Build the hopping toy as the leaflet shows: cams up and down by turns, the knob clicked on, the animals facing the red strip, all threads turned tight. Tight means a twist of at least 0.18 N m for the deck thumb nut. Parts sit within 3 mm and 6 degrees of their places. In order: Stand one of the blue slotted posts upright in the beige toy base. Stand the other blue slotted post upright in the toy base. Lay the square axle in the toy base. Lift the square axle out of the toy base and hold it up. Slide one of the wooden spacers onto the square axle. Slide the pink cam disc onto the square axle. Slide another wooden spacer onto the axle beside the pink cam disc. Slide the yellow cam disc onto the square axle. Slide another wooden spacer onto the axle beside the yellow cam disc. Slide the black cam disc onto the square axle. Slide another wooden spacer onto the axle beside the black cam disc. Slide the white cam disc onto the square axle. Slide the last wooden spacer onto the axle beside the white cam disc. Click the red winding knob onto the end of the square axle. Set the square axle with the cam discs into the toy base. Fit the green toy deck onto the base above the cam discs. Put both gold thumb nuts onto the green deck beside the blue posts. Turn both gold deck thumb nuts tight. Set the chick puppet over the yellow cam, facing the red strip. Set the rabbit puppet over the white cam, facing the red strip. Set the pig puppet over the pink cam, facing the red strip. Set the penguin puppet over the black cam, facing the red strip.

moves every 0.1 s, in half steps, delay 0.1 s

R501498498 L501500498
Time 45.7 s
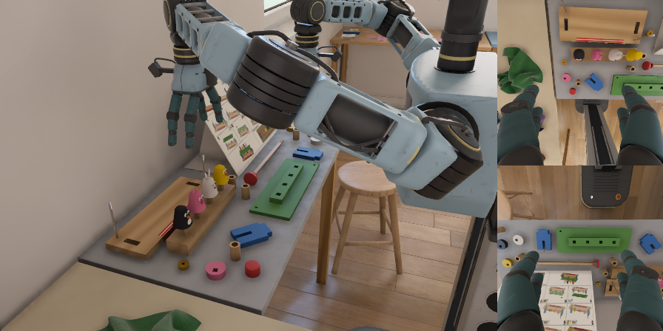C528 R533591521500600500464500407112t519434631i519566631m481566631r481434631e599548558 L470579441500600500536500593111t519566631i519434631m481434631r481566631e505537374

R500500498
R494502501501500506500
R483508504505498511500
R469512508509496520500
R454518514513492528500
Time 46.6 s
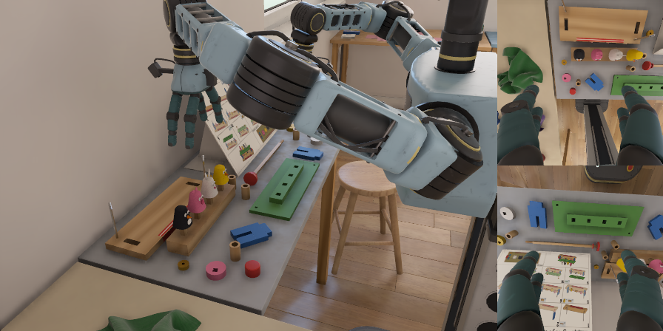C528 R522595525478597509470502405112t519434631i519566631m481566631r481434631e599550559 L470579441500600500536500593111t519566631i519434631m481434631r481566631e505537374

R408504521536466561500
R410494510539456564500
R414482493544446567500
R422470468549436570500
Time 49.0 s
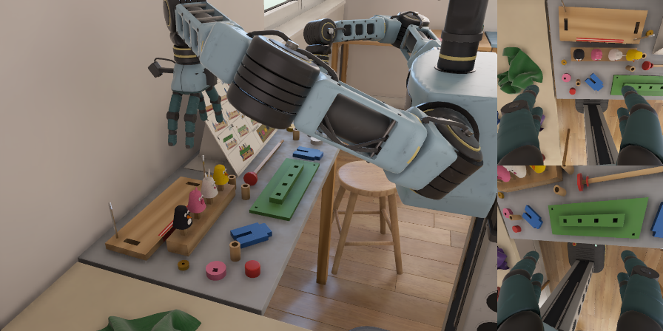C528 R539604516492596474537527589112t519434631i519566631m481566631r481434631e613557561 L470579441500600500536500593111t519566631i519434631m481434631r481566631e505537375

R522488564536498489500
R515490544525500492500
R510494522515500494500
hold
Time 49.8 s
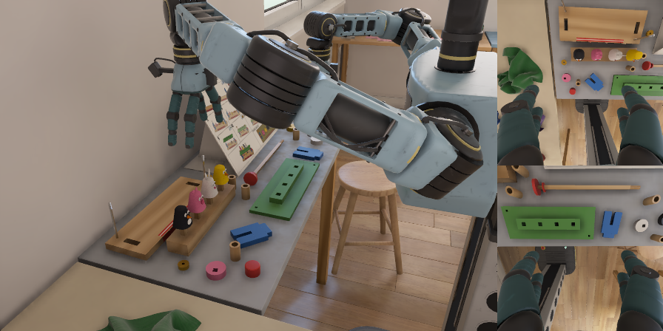C528 R543602530500600500536500593112t519434631i519566631m481566631r481434631e613555561 L470579441500600500536500593111t519566631i519434631m481434631r481566631e505537375

hold
R503498497
hold
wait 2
R494506483500496502500t500508500i500492500m500492500r500508500 L478530493500464500500
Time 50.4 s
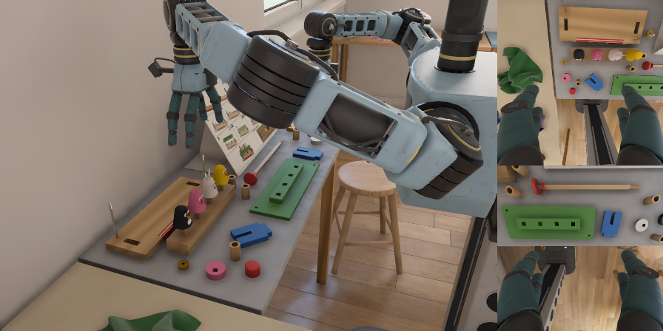C528 R544602530500600500536500593112t519434631i519566631m481566631r481434631e613555561 L470579441500600500536500593111t519566631i519434631m481434631r481566631e505537375

R481516464500490502500t500512500i500488500m500488500r500512500 L456558488500432500500
R461530434500480500500t500511500i500489500m500489500r500511500 L458556488500436500500
R444544409500474500500t500511500i500489500m500489500r500511500e405450483 L475530492
R436552392500468500500t500503501i500495501m500495501r500505501 L493508496
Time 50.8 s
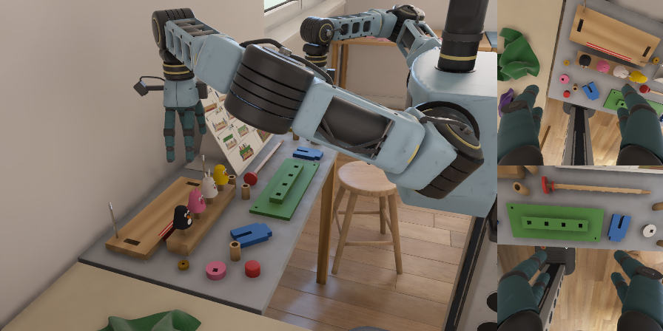C528 R539605523500600500529500596092t519446631i519555631m481555631r481446632e608553560 L464587440501600500506500600111t519566631i519434631m481434631r481566631e504540375

R434556385499466502500t500518500i500473500m500473500r500527500
R433558381499466502500t500503499i500497499m500497499r500503499
R433558381499466502500t500500499i500501499m500501499r500499499
R433558381498466500500e369498432
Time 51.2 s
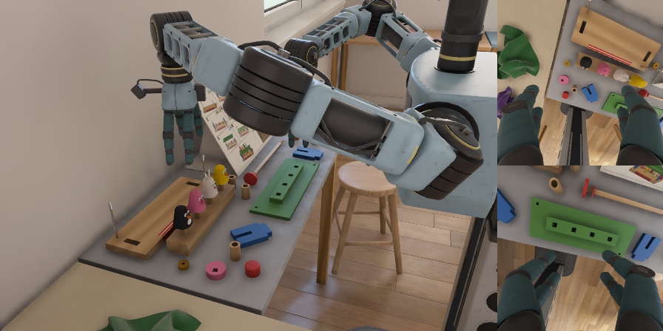C528 R527615504501600501510499600068t519457631i519541632m481541632r481459632e586545554 L463587440500600500504500600111t519566631i519434631m481434631r481566631e504540375

R433558381496466501500r500496499e378508424 L501500498
R431558381497466503500
R431558381497466503500
R431558383497464503500
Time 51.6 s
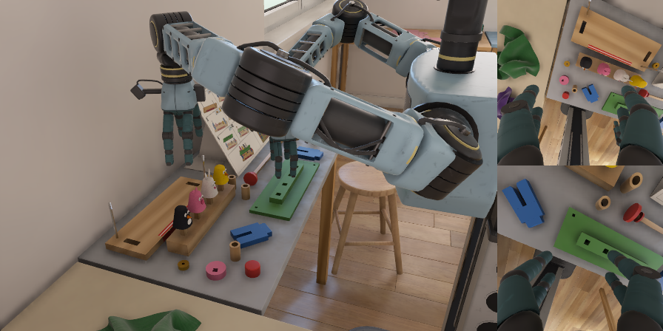C528 R515626484501600501489499599077t519453631i519547632m481547632r481453631e564546540 L463587440500600500504500600111t519566631i519434631m481434631r481566631e504540375

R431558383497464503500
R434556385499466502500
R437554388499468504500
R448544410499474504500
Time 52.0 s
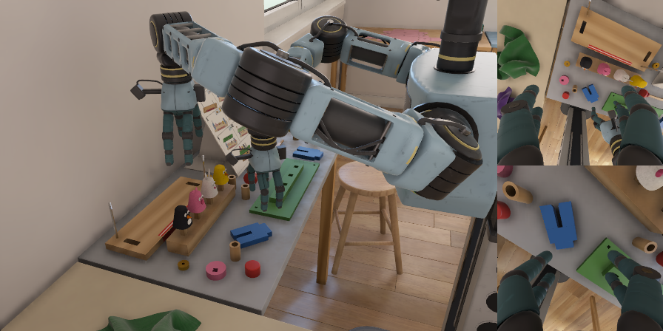C528 R503636463502600501469500595078t519453631i519547632m481547632r481453631e548554523 L463587440500600500504500600111t519566631i519434631m481434631r481566631e504540375

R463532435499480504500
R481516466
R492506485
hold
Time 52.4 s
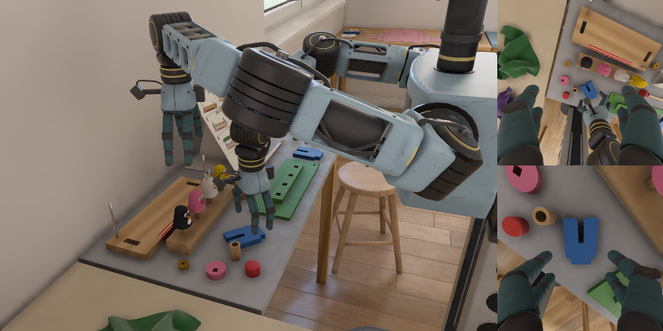C528 R497641452501600501458499591078t519453631i519547632m481547632r481453631e541561509 L463587439500600500504500600111t519566631i519434631m481434631r481566631e504540375

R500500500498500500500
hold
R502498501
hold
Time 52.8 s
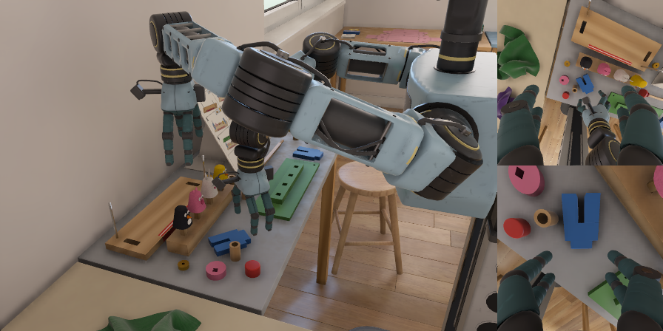C528 R496642452500600500458500591078t519453631i519547632m481547632r481453631e541562509 L463587440500600500504500600111t519566631i519434631m481434631r481566631e504540375

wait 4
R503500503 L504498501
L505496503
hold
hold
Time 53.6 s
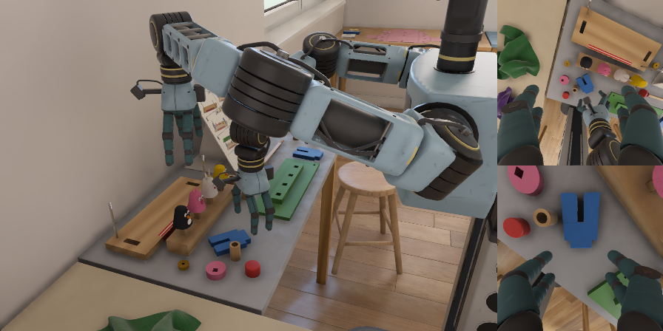C528 R496642452500600500458500591078t519453631i519547632m481547632r481453631e541562509 L463587440500600500504500600111t519566631i519434631m481434631r481566631e504540375

R502498501
hold
hold
R494508468490500494500 L498482482
R482516436482500486500 L489466464
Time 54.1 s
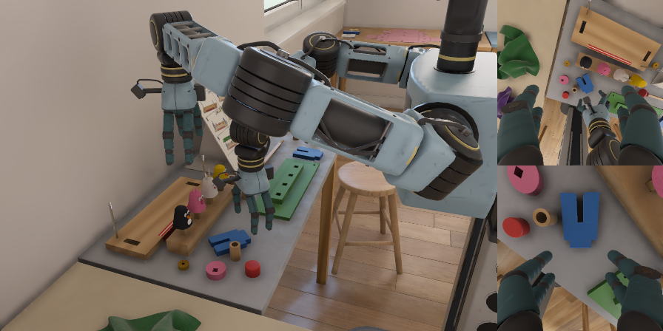C528 R496642452500600500458500591078t519453631i519547632m481547632r481453631e541562509 L463587440500600500504500600111t519566631i519434631m481434631r481566631e504540375

R463520419474500480500 L483452451
R451520422474500480500 L483452449
R464518447480500486500 L489466466
R483516475
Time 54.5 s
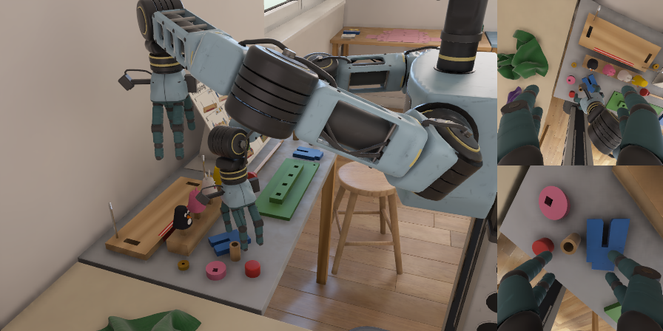C528 R490645439513598486459518590078t519453631i519547632m481547632r481453631e539571498 L460580431500600500504500600111t519566631i519434631m481434631r481566631e505539371

R497514495
R501514504
R507510504
R512506505
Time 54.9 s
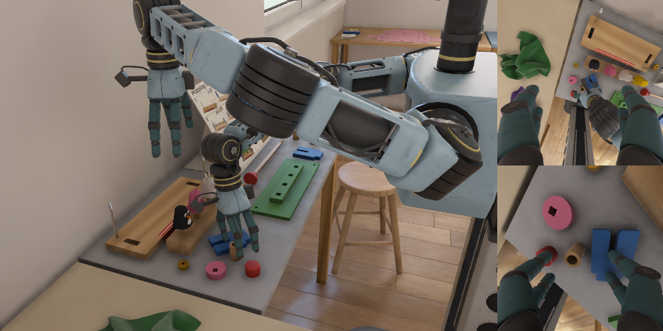C528 R489648437514598483459521589077t519453631i519547632m481547631r481453631e539575493 L460578431500600500504500600111t519566631i519434631m481434631r481566631e505538371

R518504508
R524504515
R529504517
R532504519m500501500
